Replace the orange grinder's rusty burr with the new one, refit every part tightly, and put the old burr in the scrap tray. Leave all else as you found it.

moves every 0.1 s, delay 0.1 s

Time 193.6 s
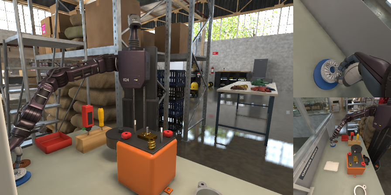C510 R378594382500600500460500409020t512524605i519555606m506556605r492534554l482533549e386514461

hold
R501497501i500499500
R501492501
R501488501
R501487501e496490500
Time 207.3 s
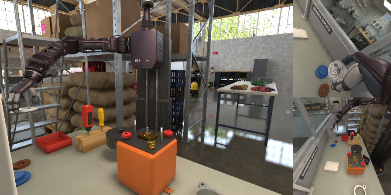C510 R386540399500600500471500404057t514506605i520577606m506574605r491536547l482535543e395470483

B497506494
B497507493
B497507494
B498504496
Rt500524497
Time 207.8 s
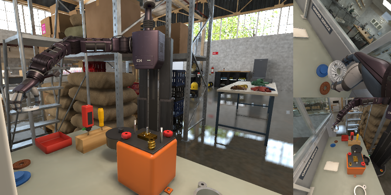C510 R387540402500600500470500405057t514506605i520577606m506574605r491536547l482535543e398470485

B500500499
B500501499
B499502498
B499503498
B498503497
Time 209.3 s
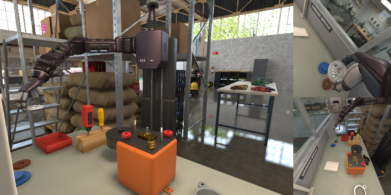C510 R388540407500600500466500406057t513506605i520577606m506574605r491536547l482535543e402470490

Rt499524497i499489501 B498504496
B499503497
B499503497
hold
B499502499
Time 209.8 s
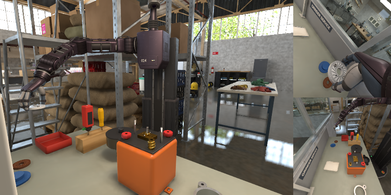C510 R389540408500600500465500406057t511506605i520577606m506575605r491536547l482535543e404470492

Rt503524496
B500501499
B500502497
B500504494
B500506492
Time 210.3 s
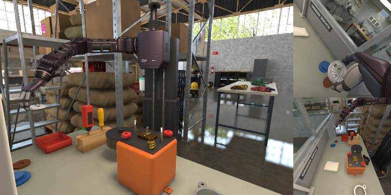C510 R389540409500600500464500407057t513507604i520577606m506575605r491536547l482535543e405470492

B501508490
B501509489
B501510489
B500509489
B500508490
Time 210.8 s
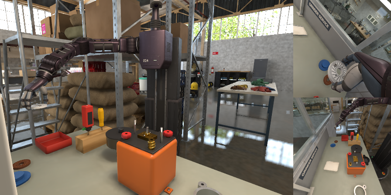C510 R389540412500600500461500408057t513507604i520577606m506575605r491536547l482535543e407470494

B500507492
B500505494
B500503497
hold
B500500500
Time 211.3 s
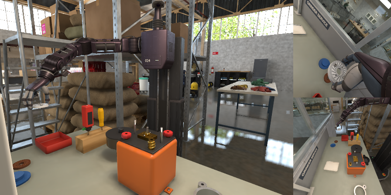C510 R389540414500600500459500409057t513507604i520577606m506575605r491536547l482535543e409470496

B500500499
B500501498
B500502498
B500502498
B500502497
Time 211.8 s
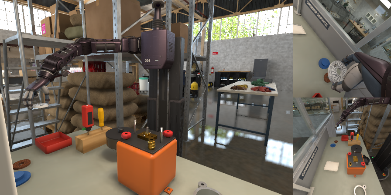C510 R389540414500600500458500409057t513507604i520577606m506575605r491536547l482535543e410470496

B500503497
B501503497
B501503496
B500503496
B500504496
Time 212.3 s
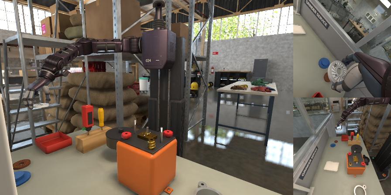C510 R389540415500600500457500410057t513507604i520577606m506575605r491536547l482535543e411470497

B500504495
B500504494
B500504495
B500505495
B500505494
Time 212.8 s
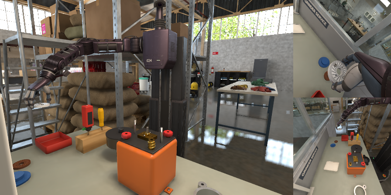C510 R389540417500600500455500410057t513507604i520577606m506575605r491536547l482535543e412470498

B500505493
B501505494
B501506494
B500506494
B500505493
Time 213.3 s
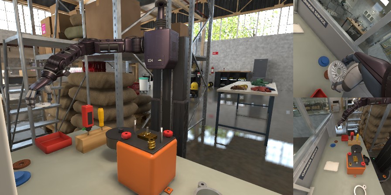C510 R389540418500600500453500412057t513507604i520577606m506575605r491536547l482535543e414470499

B500505493
B500506493
B500506494
B501505494
B501505494
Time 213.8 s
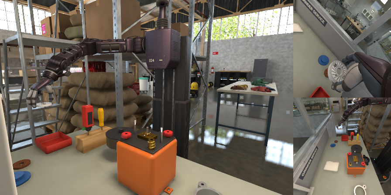C510 R389540420500600500451500413057t513507604i520577606m506575605r491536547l482535543e416470500

Rt503524497m499487498 B500505493
B500505493
B500505494
B500505494
B500505494
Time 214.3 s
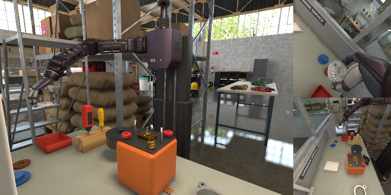C510 R389540422500600500449500414057t515506604i520577606m505574605r491536547l482535543e418470501

Rt500524497i499488500 B500505495
B500504495
B500504495
B501504495
Rt499524496i499489500m501488498 B501504496
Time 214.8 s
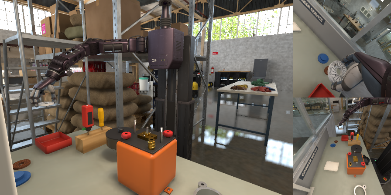C510 R389540424500600500447500415057t514506605i520577606m505574605r491536547l482535543e420470502

B500503496
B500503497
B500503497
B500502497
B500501498
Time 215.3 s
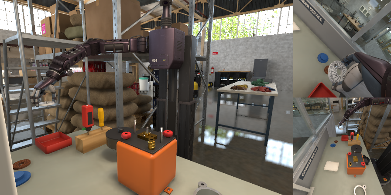C510 R389540425500600500446500416057t512506604i520576606m505574605r491536547l482535543e421470503

B500501498
B500501499
hold
B500501500
B500502498
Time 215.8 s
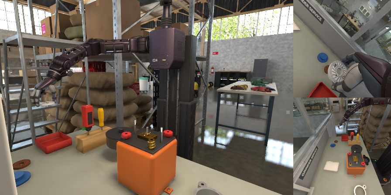C510 R389540425500600500446500416057t512506604i520576606m505574605r491536547l482535543e422470503

B500505494
B500506492
hold
hold
hold
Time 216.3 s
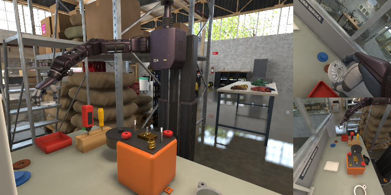C510 R390540426500600500444500417057t512506604i520576606m505574605r491536547l482535543e423470504

Rt502524497
hold
hold
hold
hold
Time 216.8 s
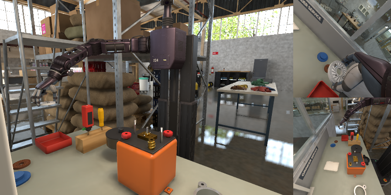C510 R389540426500600500444500417057t513506604i520576606m505574605r491536547l482535543e423470504

hold
R516499495500499500500
R532498489500498501500
R543498484501497501500
R548498482501497501500
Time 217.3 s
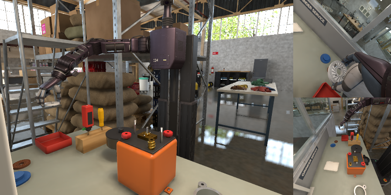C510 R398540423499600501446500416057t513506604i520576606m505574605r491536547l482535543e423469504

R549499481501496501500
R550499481501496501500e504499484
R550499481501496501500e505500481
R550498481501497501500e507501477
R549498482501497501500e508500477
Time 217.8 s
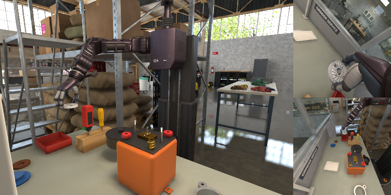C510 R423540413497600502452501412057t513506604i520576606m505574605r491536547l482535543e425469496

R549499482500496501500e510501474
R550500482501496501500e512503472
R549499481501496500500e514504472
R550499481501496500500e517502469
R549499482500497501500
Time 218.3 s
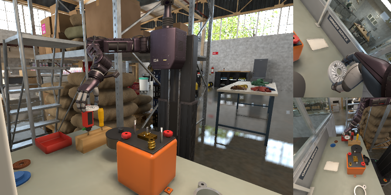C510 R449540403496600504458502409057t513506604i520576606m505574605r491536547l482535543e431471481

R549499482500497502500
R549498482501497501500
R549500482501497501500e528503468
R548501482500497501500e531503468
R547502482
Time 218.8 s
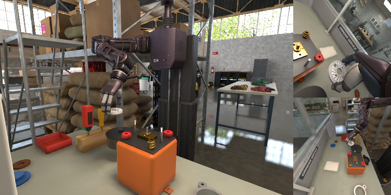C510 R474540393493600505463502407057t513506604i520576606m505574605r491536547l482535543e443473464

R545504483500499500500
R544504483
R543505484e533517482
R538504486e531525487
R531503489e526526493
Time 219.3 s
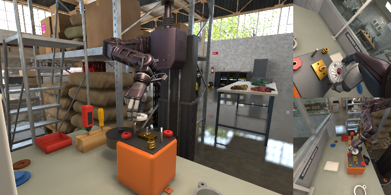C510 R498543384493600505464502407057t513506604i520576606m505574605r491536547l482535543e461478451

R518502494e516516496
hold
R501499501
hold
hold
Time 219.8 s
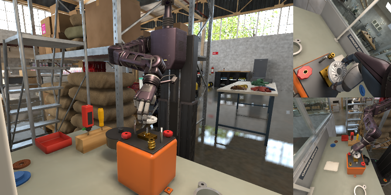C510 R504544381493600505464502407057t513506604i520576606m505574605r491536547l482535543e468486449

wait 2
R500509501499500499500e500512504
R499519501498501497500e500523508
R499524501498501496500e501528510
R499521501498500497500e502526510
R500513501
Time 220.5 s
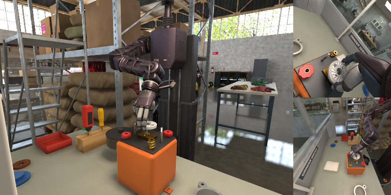C510 R503551381497600503463501407057t513506604i520576606m505574605r491536547l482535543e468493452

hold
R501500500
hold
hold
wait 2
R501501501500501500500
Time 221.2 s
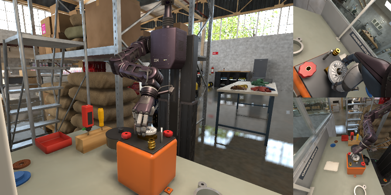C510 R503554381498600502464501407057t513506604i520576606m505574605r491536547l482535543e469497454

R500504501
R500505501
R501504501
R501504501
R501504500
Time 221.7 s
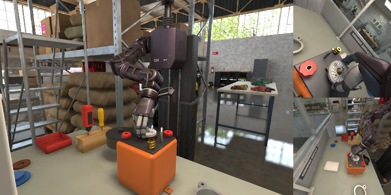C510 R503557381498600502463501407057t513506604i520577606m505574605r491536547l482535543e470498454

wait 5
R500500501t501512499i499495500m500494499
Rt499500500i500499500m500499500
Rt500498500i500502500m500502500
Rt500496500i500504500m500504500
Rt500487499i500509499m500510500r500500501l500500501
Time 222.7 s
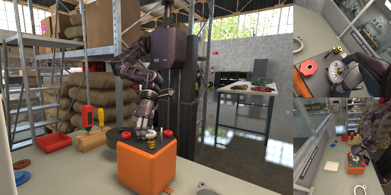C510 R503558381498600502463501407061t513504604i520578606m505576605r491536547l482535543e470499454

Rt500489500i500509499m500508501r500498505l501498504
Rt500494500i500503500r500499504l500499503
Ri500497500m500501500r500498503l501498503
Rt500502501m500499500r500500504l500499504
hold
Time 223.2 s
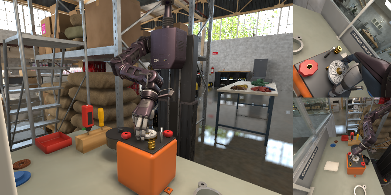C510 R503558381498600502463501407078t513494604i520584606m505584605r492534551l482533546e470499454

hold
R501484500r500500502
R499469502t500504500i500498500m500497500
R490463511t500505501i500496501e476480503
R479465520t500502500i500498500l501500501e464470508
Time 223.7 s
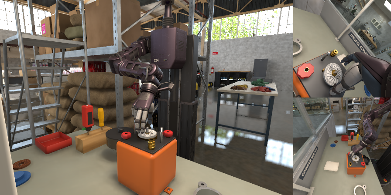C510 R502549382498600502463501407073t513497605i520582605m505582605r492534555l482532549e468496454

R468474529500499500500t500506501i499496501m500497500r500500499l501500500e456468516
R462483534500498500500t500500499i500501500m500499500r500499500e454479527
R459491536500495499500t500506501i500497501m500496500r500500499e455488536
R457495537501493499500t500496499i500502499m500501500r500500501e456491543
R457498537501492500500t499497499i500501499l500500501e460491546
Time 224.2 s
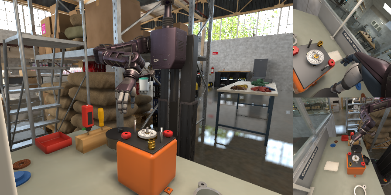C510 R484539398498600500468500405064t513502606i520579606m505578605r492534555l482532550e446484465

R457499536500492500500e465489548
R458498535500491500500e470489550
R458498535500491499500e474488553
R458499534500491499500
R458499534501491500500r500500499
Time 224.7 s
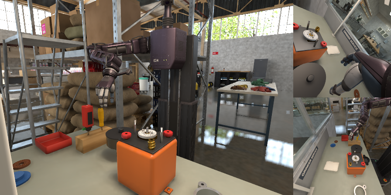C510 R460538417499600500483500401070t512498604i520580605m505580605r492534556l482532550e428479491

R457499535501491500500
R458498534500492500500
R457498535500492499500
R457498534500491499500
R458499534500491500500e501485536
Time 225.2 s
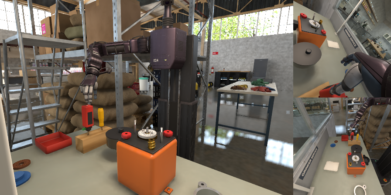C510 R437538436500600500499500400070t512498604i520580605m505580605r492534555l482532550e422472518

R459499533500491500500
R465498528500493500500
R475498521500494500500
R488499511
R497500503
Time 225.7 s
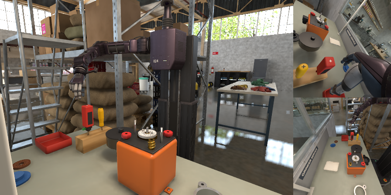C510 R418537450501600499512499401070t512498604i520580605m505580605r492534555l482532550e424469533

hold
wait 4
R502500500
hold
hold
hold
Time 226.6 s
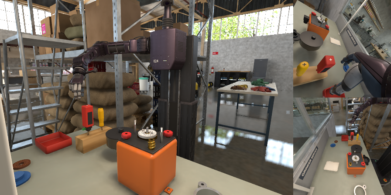C510 R418537450501600499512499401070t512498604i520580605m505580605r492534555l482532550e424469534

R501500499
R500501498500501499500
R498502496501503497500e499504495
R496503493501506494500e500510495
R494505490501509491500e500514494
R493508490501511488500e500518491
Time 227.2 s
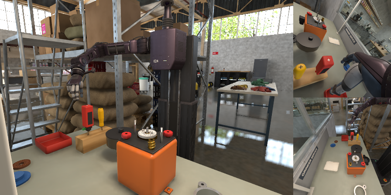C510 R416538448507600500506500400070t512498604i520580605m505580605r492534555l482532550e423471532

R493510489500513485500e501523491
R493512490500515482500e503527491
R493515494500517480500e505530494
R494518498499518477500e507531496
R494520503498519476500e509533499
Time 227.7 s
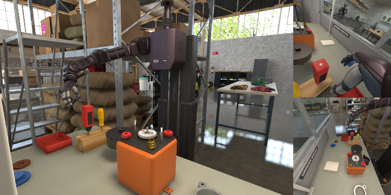C510 R413545444538592495479503402070t512498604i520580605m505580605r492534555l482532550e424484527

R493522508498520476500e512534502
R493522513498520476500e513531505
R493522517498519478500e513528506
R494520519498516481500e513524507
R496517518498514484500e511519507
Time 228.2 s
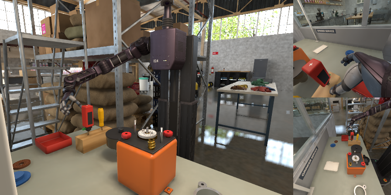C510 R410556449568568473451516414070t512498604i520580605m505580605r492534555l482532550e431500529

R497513515499511488500e509514506
R498508510499507493500
R500503504
hold
R502499500501500500500
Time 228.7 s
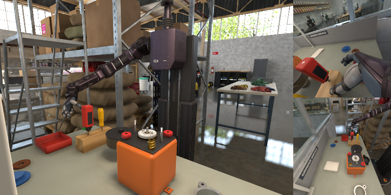C510 R408561454573556461442522421070t512498604i520580605m505580605r492534555l482532550e435507531

R501499500
R501500500500500500500
R509505495
R519512488500501500500
R527518482500502500500
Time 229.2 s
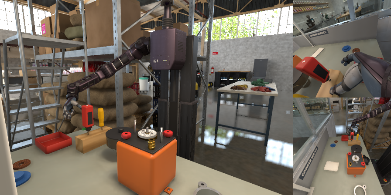C510 R411562453574556462442523422070t512498604i520580605m505580605r492534555l482532550e435507531

R530521480500503500500t500503500i500497500m500498500
R528519482m500499500
R523514485t500501500
R518511487t500503501i500497501m500498500
R516510487t500501500i500498500m500499500
